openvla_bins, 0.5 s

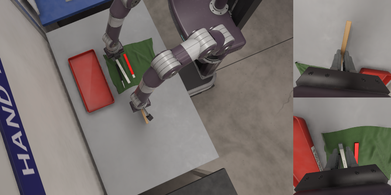R -172 -229 1505, 0 23 97, 88 -46 10, 26. L -30 52 1413, 2 21 98, -92 38 -7, 12. Base. Camera 1462, -1 -22 -98

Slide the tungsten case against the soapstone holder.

127 129 135 128 128 128 70 128 128 128 128 128 128 0 128 128 128
